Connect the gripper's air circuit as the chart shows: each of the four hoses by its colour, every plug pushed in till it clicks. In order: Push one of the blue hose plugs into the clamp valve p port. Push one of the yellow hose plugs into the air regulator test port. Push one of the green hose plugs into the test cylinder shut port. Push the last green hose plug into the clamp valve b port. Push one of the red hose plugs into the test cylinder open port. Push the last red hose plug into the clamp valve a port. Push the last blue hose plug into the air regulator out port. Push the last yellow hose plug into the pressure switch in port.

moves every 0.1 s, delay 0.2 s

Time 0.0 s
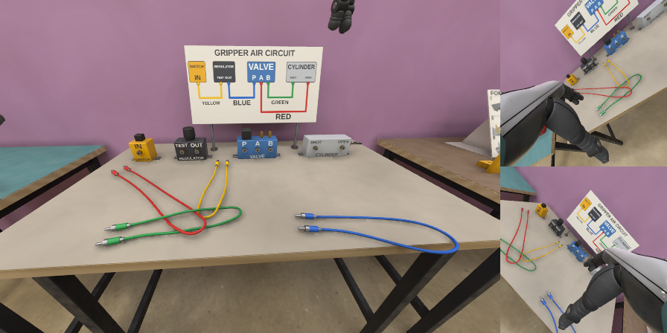C528 R531481307500600500478500598096t515488623i521606624m504606625e587484275 L443504275500600500522500402096t515512623i521394624m504394625e389494231 E487528

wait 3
R500501501e503498500 L500501500e499498499
Re504497500 Le498497498
Re505496500 Le497495497
Re505495500 Le497495497
Re506494499 L500501501e497494496
R500501500e507493499 Le497493496
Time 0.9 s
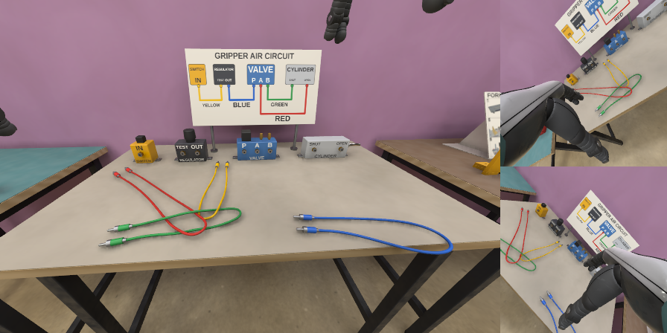C528 R531485309500600500478500598096t515488623i521606624m504606625e588486277 L442508277500600500522500402096t515512623i521394624m504394625e387495232 E487528

Re508492498 Le497492495
Re508491498 Le496491494
Re509491498 Le496490494
Re509490498 Le496489494
Re509489497 Le496488494
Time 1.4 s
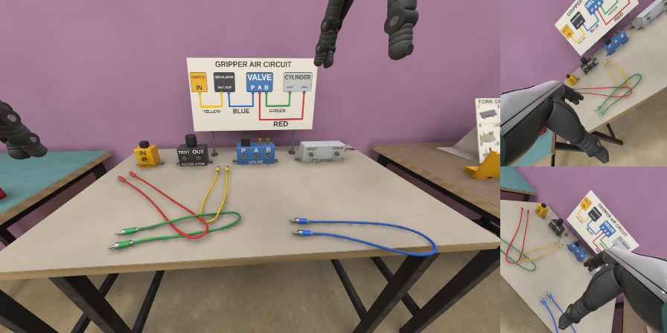C528 R530493313500600500478500598096t515488623i521606624m504606625e592490280 L441516281500600500522500402096t515512623i521394624m504394625e385499233 E487528

Re509488497 Le496488493
Re509488497 Le496487493
Re509488497 Le497487494
Re508487496 Le497487494
Re508487496 Le497487494
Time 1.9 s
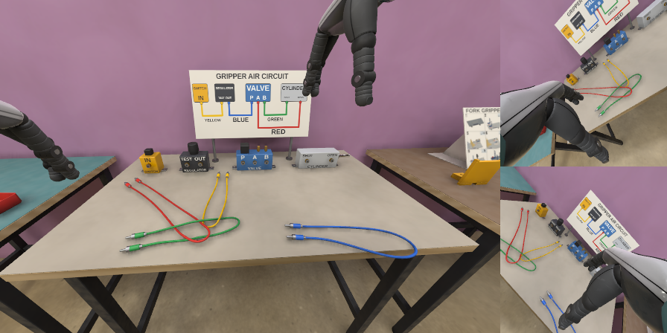C528 R528504319500600500478500598096t515488623i521606624m504606625e595495285 L440528287500600500522500402096t515512623i521394624m504394625e382504236 E487528

Re508487497 Le497487494
Re507487497 Le497486495
Re507486496 Le498486495
Re507486496 Le498486495
Re506486497 Le498486495
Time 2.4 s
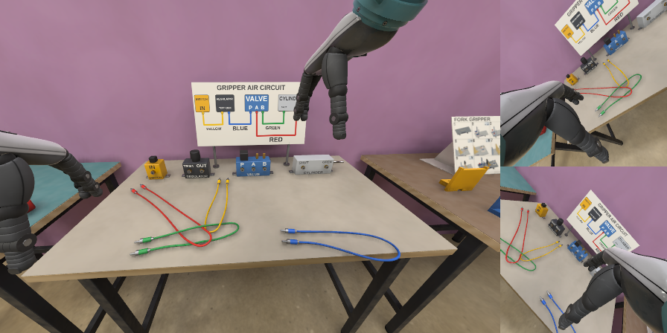C528 R527516324500600500478500598096t515488623i521606624m504606625e598500288 L439540292500600500522500402096t515512623i521394624m504394625e379508238 E487528

Re506486497 Le498486496
Re506486496 Le499486496
Re505487497 Le499487496
Re504488497 Le499487497
Re504487498 L500499500e499488498
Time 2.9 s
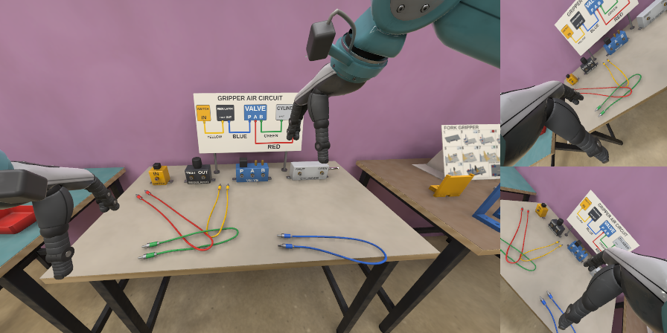C528 R526528329500600500478500598096t515488623i521606624m504606625e599504291 L438552297500600500522500402096t515512623i521394624m504394625e377513241 E487528

R500499500e504486497 Le499487498
Re504486497 Le499487498
Re504487498 Le500487498
R500500500e503488498 Le500488499
Re503490498 Le500491499
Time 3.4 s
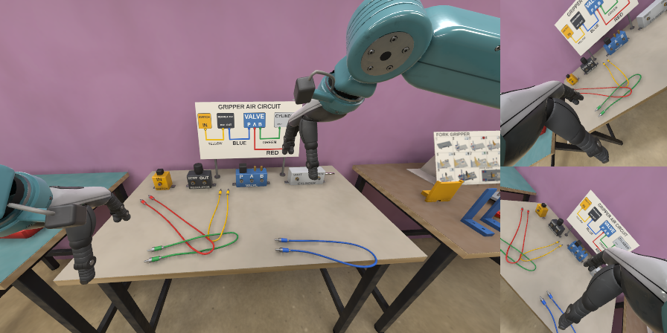C528 R525539333500600500478500598096t515488623i521606624m504606625e601508294 L437562301500600500522500402096t515512623i521394624m504394625e376517244 E487528

Re502493499 Le500493499
R500499500e501494499 L500499500e500494499
Re501494499 Le500495499
Re501495500 L500499500e500496500
L500498500
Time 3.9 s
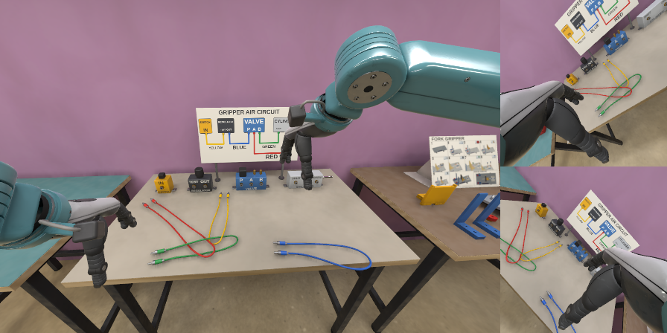C528 R525545335500600500478500598096t515488623i521606624m504606625e601510295 L437568303500600500522500402096t515512623i521394624m504394625e376519246 E487528

hold
L500500500
hold
hold
hold
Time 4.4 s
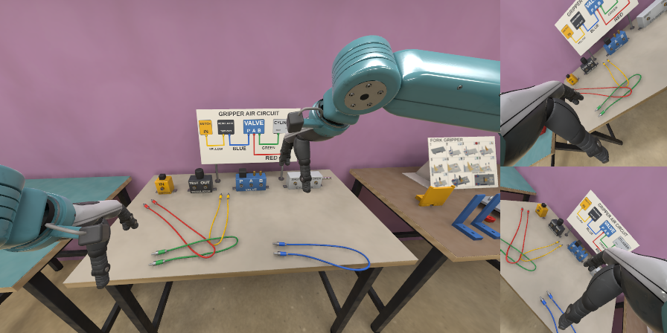C528 R525546335500600500478500598096t515488623i521606624m504606625e601511296 L436570303500600500522500402096t515512623i521394624m504394625e376520246 E487528

B502502495
B507507486
B512512475
B518517464
B523521454
B527525445
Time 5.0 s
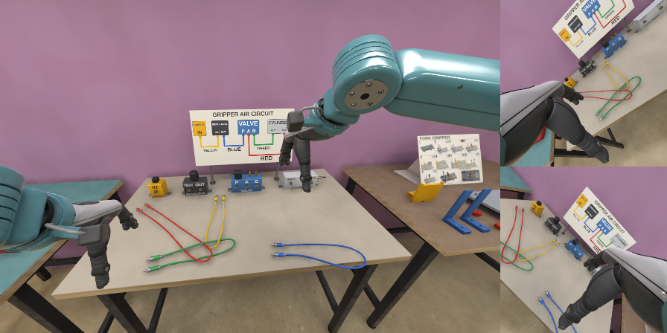C528 R525546335500600500478500598096t515488623i521606624m504606625e601511296 L436569303500600500522500402096t515512623i521394624m504394625e376520247 E487528

B531528437
B534531431
B536533427
B538534424
B540534422
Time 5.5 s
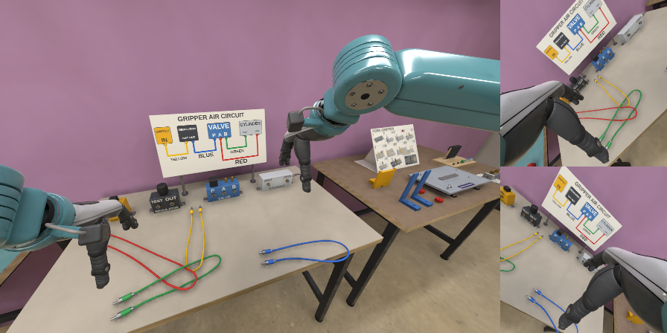C528 R525546335500600500478500598096t515488623i521606624m504606625e601511296 L436570303500600500522500402096t515512623i521394624m504394625e376520246 E487528

B540534421
B539534423
B537533426
B534530430
B531528436
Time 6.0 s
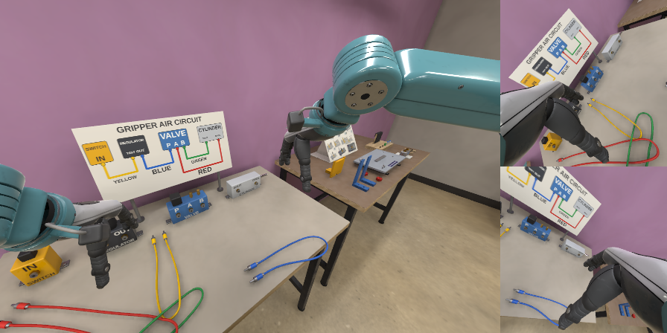C528 R525546335500600500478500598096t515488623i521606624m504606625e601511295 L436570303500600500522500402096t515512623i521394624m504394625e376520246 E487528

B527525444
B523521453
B518517462
B513513472
B508508483
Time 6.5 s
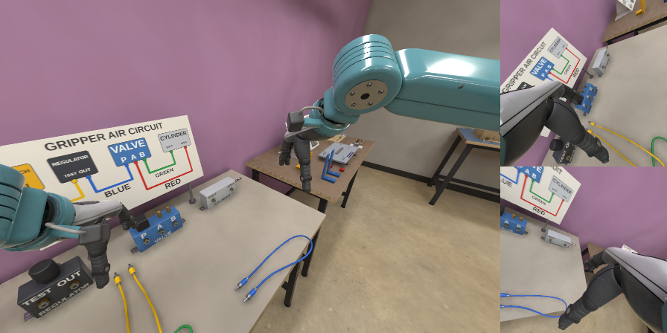C528 R525546335500600500478500598096t515488623i521606624m504606625e601511295 L437570303500600500522500402096t515512623i521394624m504394625e376520246 E487528

hold
hold
hold
hold
hold
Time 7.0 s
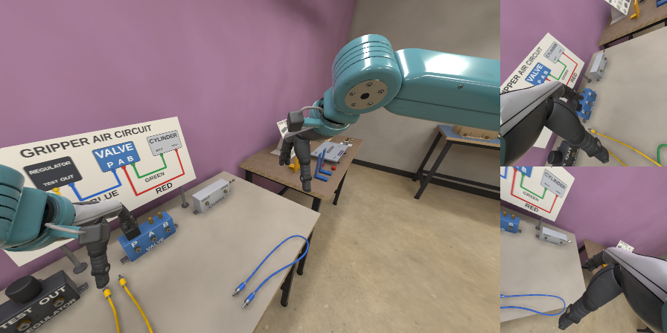C528 R525546335500600500478500598096t515488623i521606624m504606625e601511296 L436569303500600500522500402096t515512623i521394624m504394625e375520246 E487528

E503501
E520509
E550522
E585537
E612549
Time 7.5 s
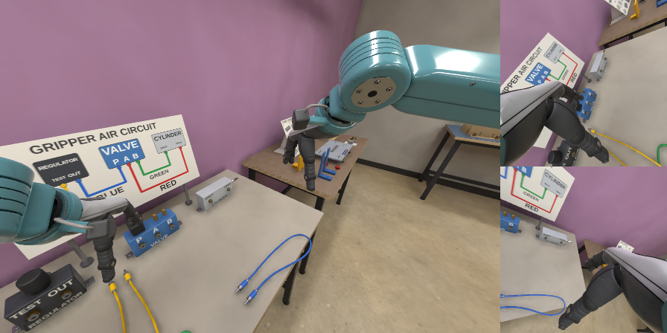C530 R533545333500600500485500599096t515488623i521606624m504606625e606510288 L442569308500600500514500401096t515512623i521394624m504394625e377519256 E492530

E625554
E621553
E601544
E568530
hold
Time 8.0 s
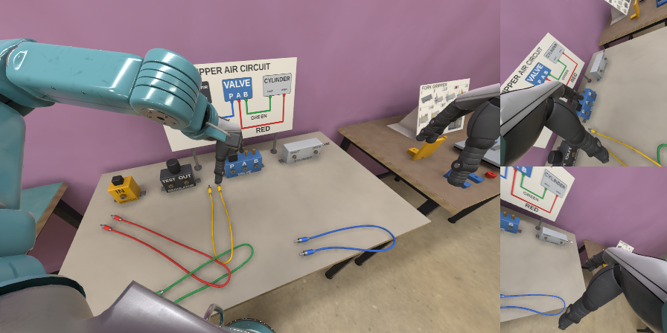C545 R586540299500600500545500589096t515488623i521606624m504606625e620505219 L498564330500600500455500411096t515512623i521394624m504394625e415514324 E527546

hold
hold
hold
hold
hold
hold
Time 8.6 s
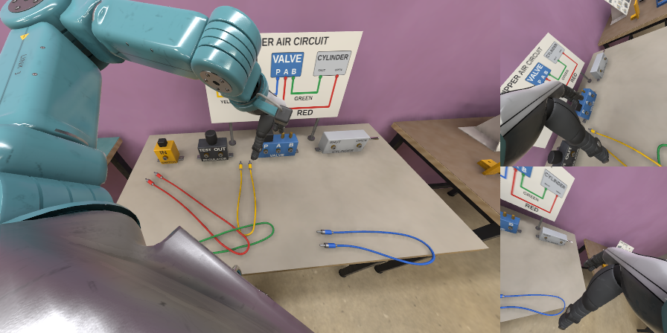C548 R594539288500600500556500583096t515488623i521606624m504606625e618504205 L510563330500600500444500417096t515512623i521394624m504394625e427513335 E534549

Lm500503500
Li498500500m500520498
Li496500500m500547483
Li495500500m502556459
Lm502539454
Li498500500m502515467
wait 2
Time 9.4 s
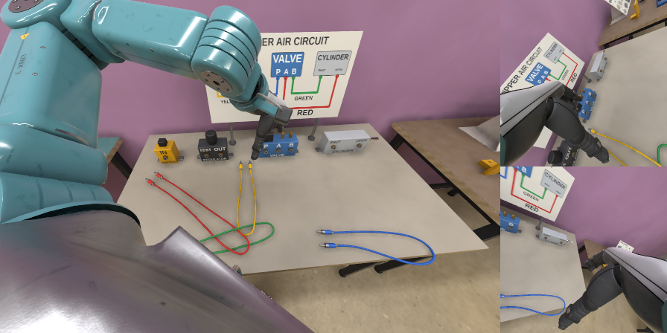C548 R594539288500600500556500583096t515488623i521606624m504606625e618504205 L510563330500600500444500417072t515512623i516396624m506455582e427513335 E534549

R505508497500497500500 L508506497500498500500t500499500i500501500
R511517494500494500500 L517512495500496500500t500494501i500507501
R520529489500491500500 L529520491500494500500t500489501i500511501
R524537485500489500500 L537526488500492500500t500486501i499514498
R525542481500487500500 L541531485500491500500t500487496i500514492
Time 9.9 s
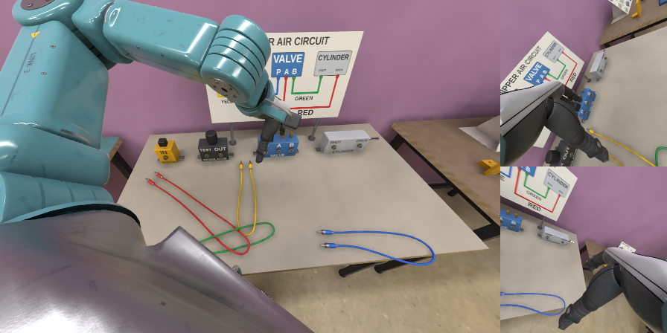C548 R597544286500600500551500586096t515488623i521606624m504606625e621510200 L515566329500600500448500415065t515508624i516400625m506456575e437512337 E534549

R523543478500486500500 L541533484500490500500t500488489i500514484e568507499
R521543475500486500500 L540534482500490500500t500488483i501511485e566510494
R518543473500486500500 L538534480501489499500t500491486i501510491
R515542471500486500500 L536535478501489499500t500489492i501510497
R513542469500486500500 L534536476500489499500t501489497i501511500
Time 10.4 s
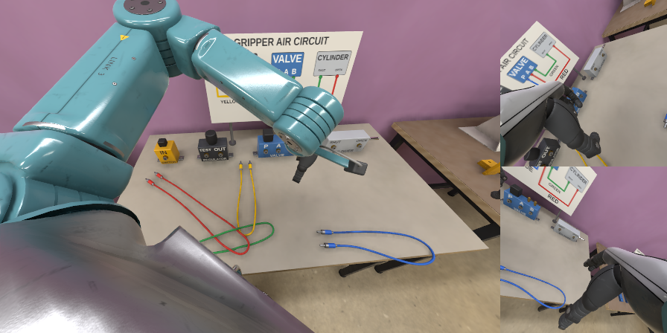C548 R609566275500600500528500596096t515488623i521606624m504606625e622527180 L536583320499600500463499407032t516487612i516423609m506456575e471518337 E534549

R511541466500487500500 L529537472500489500500t502490499i501505500
R508540464500487500500 L524538469500489500500t501493500i500502500e547527475
R505539462500487501500 L518538465500489499500t500500499i501504498m500500499e540535474
R504538462500487500500e479514468 L513538464500489499500t499505500i500503500e532550475
R502536463500488500500e479513471 L509539465500489499500t500501500e522562475
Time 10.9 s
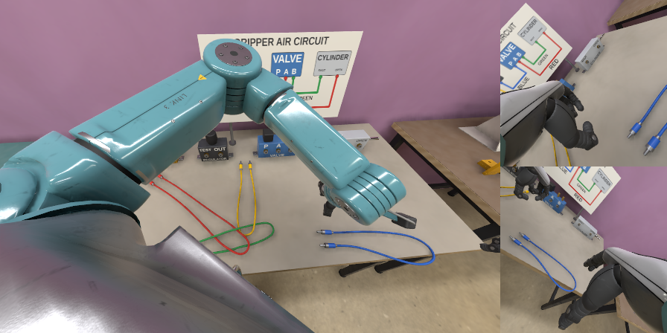C548 R615588258500600500504500600096t515488623i521606624m504606625e614538160 L551602306499600500483500401014t517473607i517433608m506456575e497533325 E534549

R501533465500489500500 L507539469500491500500t501497500m500500501e515561474
R500525472500492500500 L505531480500494500500m500500501e506548479
R499518479499494500500 L502523489500497500500t500498499i500503499e500533487
R500508490 L500513497t500492497i501509496m500500497e498517494
Lt500499500i500501500m500500499
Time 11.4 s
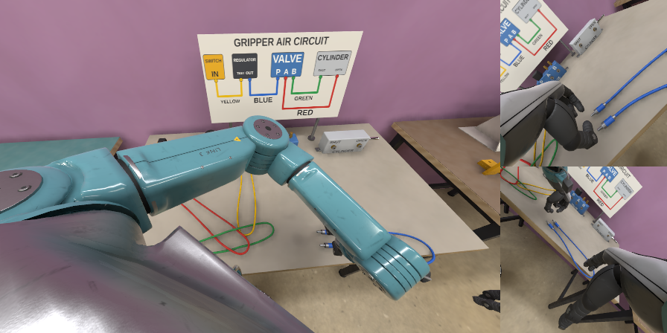C548 R615604241500600501486499599096t515488623i521606624m504606625e605543148 L556621291499600500499500400012t518473606i517435608m506456574e504559314 E534549

R500500500 L501500500500500499500t500500501i499497501m500500501
L500500500m500500502
L500500500
Li500499500
hold
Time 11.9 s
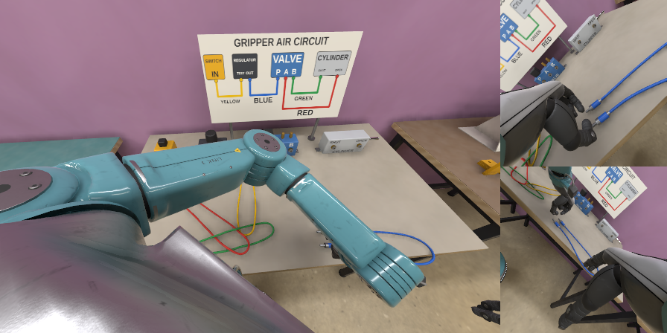C548 R615606239500600500484500599096t515488623i521606624m504606625e605543148 L556623291500600500500500400010t517471606i518436608m506456574e503561314 E534549

hold
L504507500e500509495
L509515499e500517490
L511521498501501500500e500522487
L510523499e499522486
L506522500e497521488
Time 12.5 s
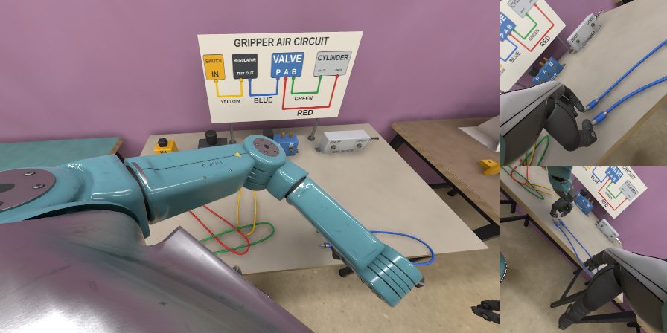C548 R615606239500600500484500599096t515488623i521606624m504606625e605543148 L558627291500600500500500400010t517471606i518435608m506456574e504567310 E534549

L503517500e495518491
L501512502e494515495
L500509503e495510498
L499505503e497505499
hold
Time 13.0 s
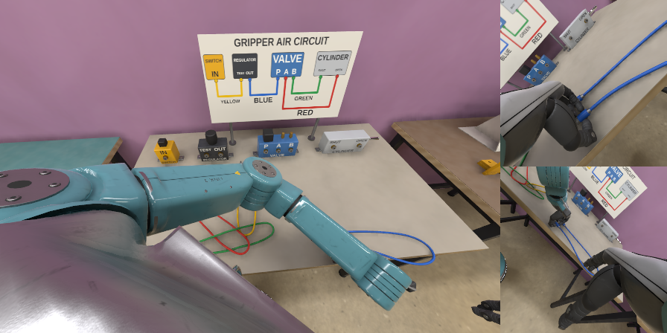C548 R615605239500600500484500599096t515488623i521606624m504606625e605543148 L561636291500600501499501400010t517471606i518435608m506456574e502575306 E534549

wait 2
Li499499501
Lt500495500i500504501
hold
Li500504501
Li500504500
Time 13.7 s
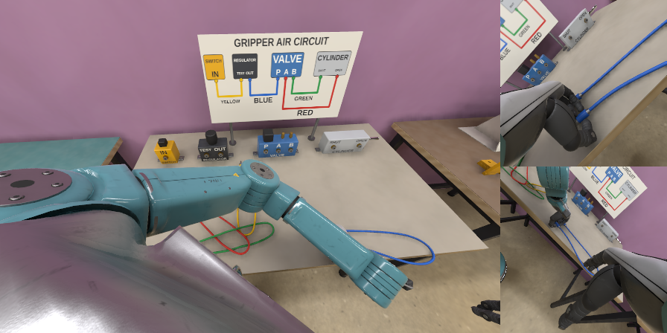C548 R615606239500600500484500599096t515488623i521606624m504606625e605543148 L561636292500600501499501400007t517469606i518437607m506456574e501575306 E534549

Lt500498500i500504500
Lt500503500i500500501
Lt501495497i501506497m500500498
Lt502488493i503512493m500500497
Lt502482490i503516490m500500497
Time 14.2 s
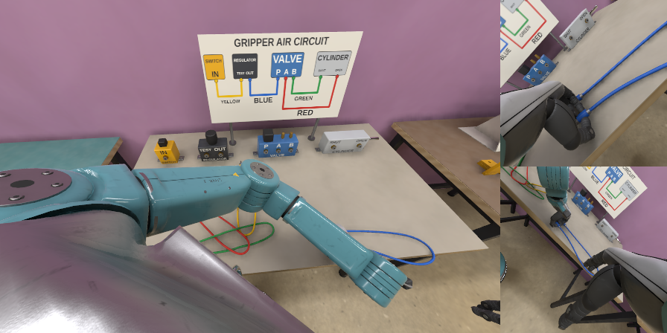C548 R615606239500600500484500599096t515488623i521606624m504606625e605543148 L561636292500600501499501400004t517467606i518440607m506456574e501575306 E534549

Lt502484492i502515492m500500497
Lt502484492i501516492m500500497
Lm500500497
Lm500500497
Li503516491m500500497
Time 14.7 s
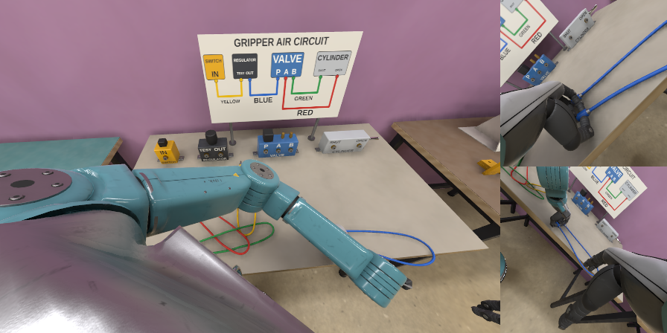C548 R615606239500600500484500599096t515488623i521606624m504606625e605543148 L561636292500600501499501400000t517464605i519442606m506456569e501575306 E534549

hold
L499500499t503483490m500500497
L499492499e498502501
L499482500e497502503
R500500500 L494473501499505500500m500499498e494497511
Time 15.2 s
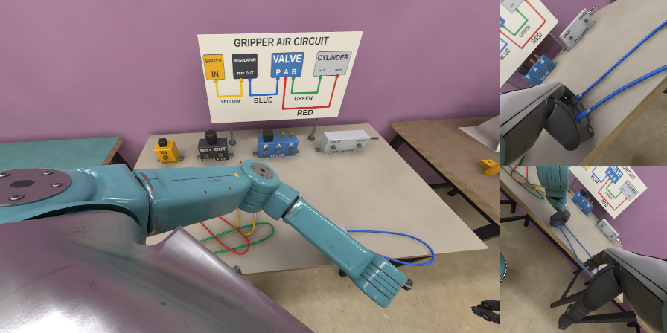C548 R615606239500600500484500599096t515488623i521606624m504606625e605543148 L560635291500600501499501400000t517464605i519442607m506456565e501576306 E534549

L488470502500510500500
L483476502500515500500
L480487502500518501500e484487526
L479495502500519501500e482486526
L478499502500519501500e479489524
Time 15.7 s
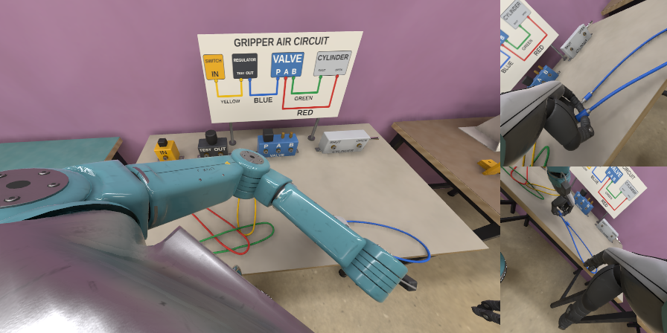C548 R615606239500600500484500599096t515488623i521606624m504606625e605543148 L555623292500600500482500402000t518464605i518442607m506455563e497573313 E534549

L478500504499519500500e476491523
L479500506499519500500
L479501511499519500500
L480501515500518501500
L481500520500518501500
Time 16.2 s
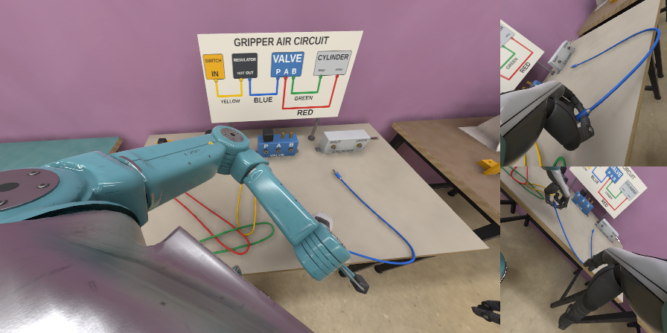C548 R615605239500600500484500599096t515488623i521606624m504606625e604543148 L542623295500600500446500416000t518464605i518442607m506455563e481566329 E534549

L481500524499518500500
L482500529499518500500
L483500532500518500500
L484500536500518500500
L485501538499517500500
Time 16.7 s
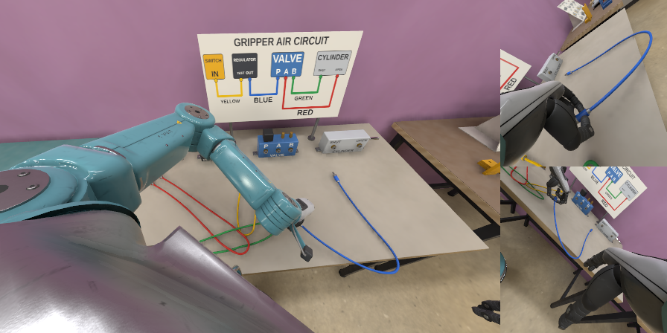C548 R615605239500600500484500599096t515488623i521606624m504606625e605543148 L533623308500600500422500438000t518464605i518442607m506455563e459557339 E534549

L486500541499516500500
L486500543500516500500
L487501544500517500500e474476500
L487501544499516500500e482474500
L487501545499516500500
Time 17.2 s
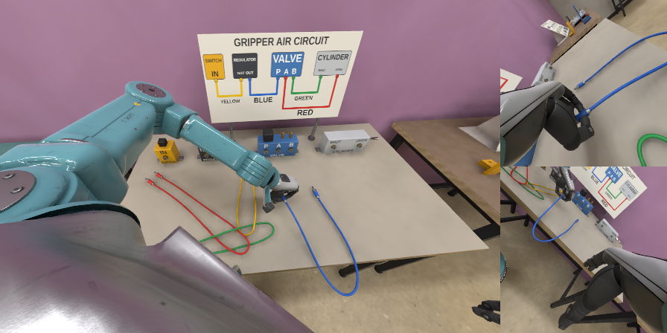C548 R615605239500600500484500599096t515488623i521606624m504606625e605543148 L525623329499600500407499464000t518464605i518442607m506455563e438546341 E534549

L487502545500515500500e494481500
L490503544500513500500e498490500
L491505541500510500500e500503500
L494507533500507499500t503484491i504517489e498512499
L496509523
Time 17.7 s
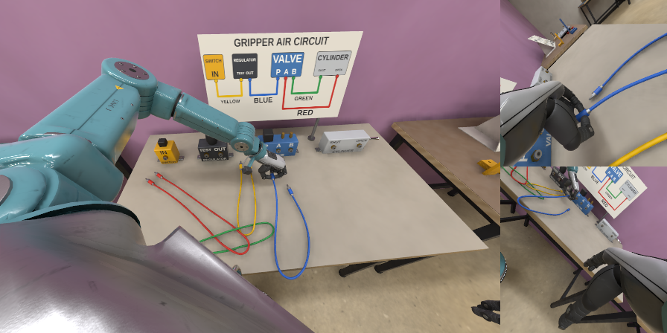C548 R615606239500600500484500599096t515488623i521606624m504606625e605543148 L519625353499600499401499488000t518464605i518442607m506455563e435538341 E534549

L498507513
L500503505
L500500501501500500500
L500500500
hold
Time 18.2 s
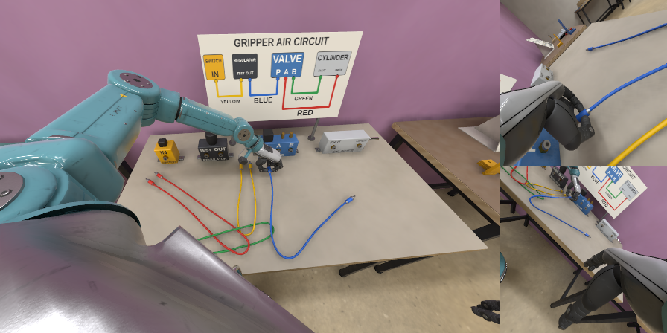C548 R615606239500600500484500599096t515488623i521606624m504606625e605543148 L518627359500600499400500490000t518464605i518442607m506455563e435543341 E534549

hold
hold
hold
hold
hold
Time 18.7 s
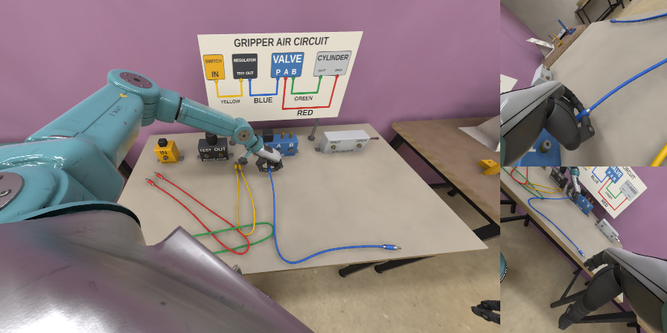C548 R615606239500600500484500599096t515488623i521606624m504606625e605543148 L518628359500600500400500490000t518464605i518442607m506455563e435543341 E534549

hold
hold
hold
hold
L500500509499500500500
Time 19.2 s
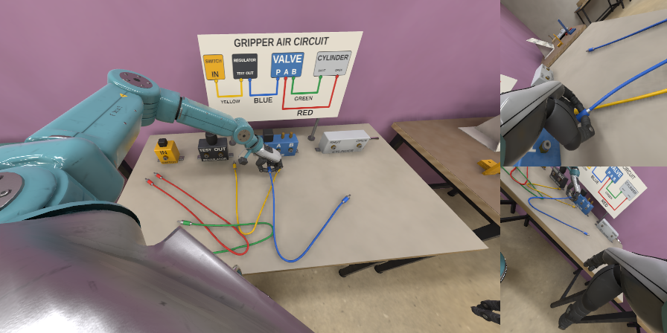C548 R615606239500600500484500599096t515488623i521606624m504606625e605543148 L518628359500600500400500490000t518464605i518442607m506455563e435543341 E534549

L499500518497500500500
L499499525496499500500
L499499527497499500500
L499499524498499499500
L499500519t501484492
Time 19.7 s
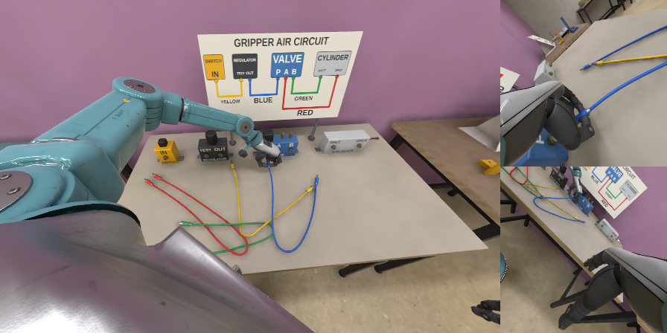C548 R615606239500600500484500599096t515488623i521606624m504606625e605543148 L518627367500600496401499490000t519464605i518442607m506455563e436546340 E534549

L499500514
L499500510
L499500508
L499500507
L500500506
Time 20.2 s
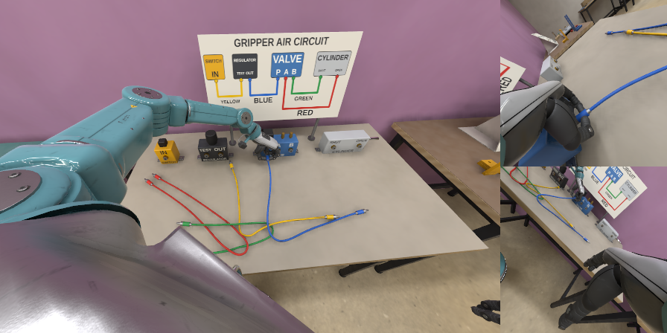C548 R615606239500600500484500599096t515488623i521606624m504606625e605543148 L517627375500600494401500489001t518464606i518442607m506455563e440550340 E534549

hold
hold
L499499503
hold
hold
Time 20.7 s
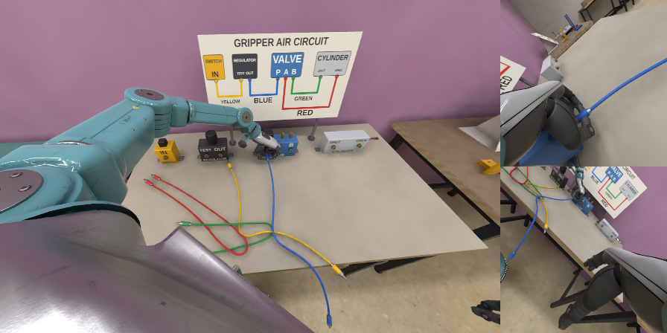C548 R615606239500600500484500599096t515488623i521606624m504606625e605543148 L517627376500600494401500489001t519465606i519443607m506455563e440551341 E534549

hold
hold
hold
hold
hold
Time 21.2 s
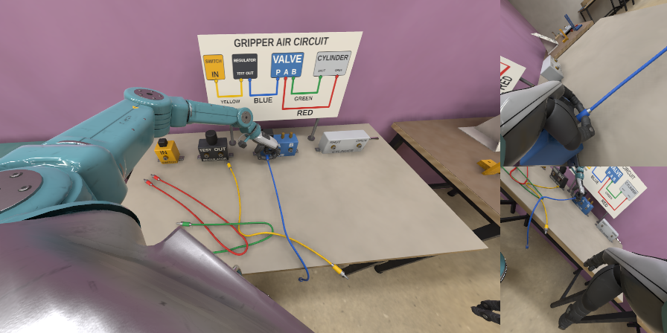C548 R615606239500600500484500599096t515488623i521606624m504606625e605543148 L517627376500600494401500489001t519465606i519443607m506455563e440551341 E534549

L499499507
L498498510
L497498511
L497498511501500500500
L498498512
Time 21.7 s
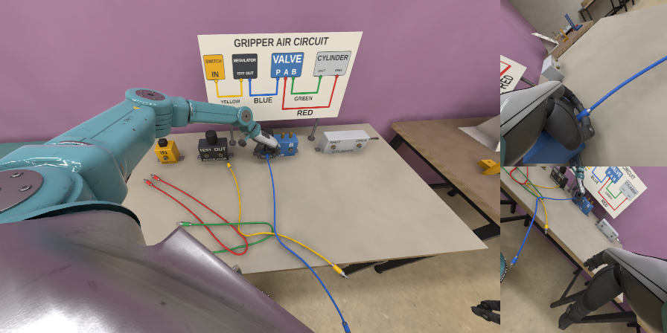C548 R615606239500600500484500599096t515488623i521606624m504606625e605543148 L517627378500600494401500490001t519465606i519443607m506455563e441551341 E534549

L497499513501499500500
L497499512t500483490
hold
hold
hold
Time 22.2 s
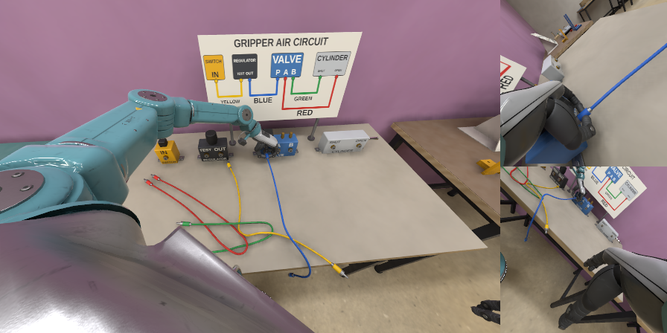C548 R615606239500600500484500599096t515488623i521606624m504606625e605543149 L517627379500600495400499491001t520465606i519443607m506455563e442552341 E534549

hold
hold
hold
hold
hold
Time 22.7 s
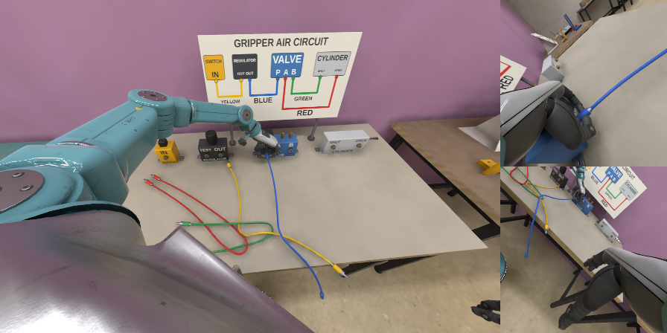C548 R615606239500600500484500599096t515488623i521606624m504606625e605543149 L517627379500600495400499491001t520465606i519443607m506455563e442552341 E534549

L495499512501498499500
L494499513
L495499511
L496498510
L497498510
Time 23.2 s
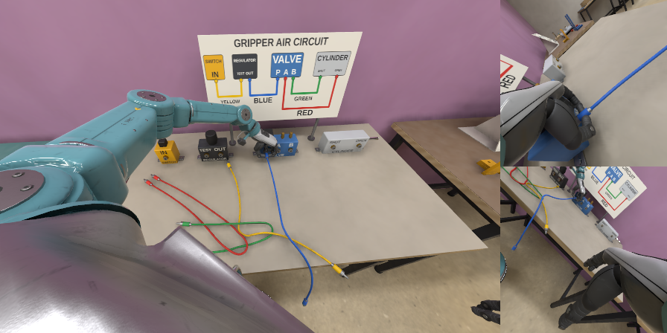C548 R615606239500600500484500599096t515488623i521606624m504606625e604543149 L516627380501600495400500490001t520465606i519443607m506455563e441552341 E534549

L498498510
L498499510
hold
L498500510
L497501510
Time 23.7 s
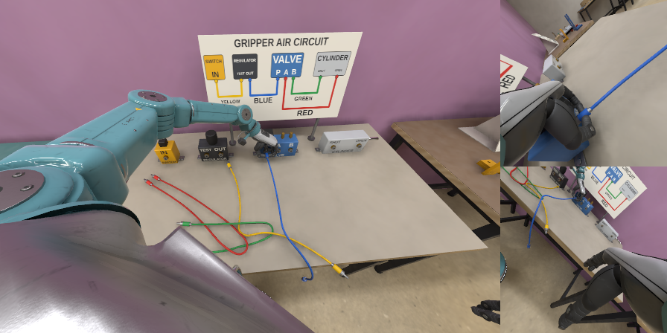C548 R615606239500600500484500599096t515488623i521606624m504606625e605543149 L517627380500600495400500490001t520465606i519443607m506455563e442552341 E534549

hold
L496500510
hold
L497499510
hold
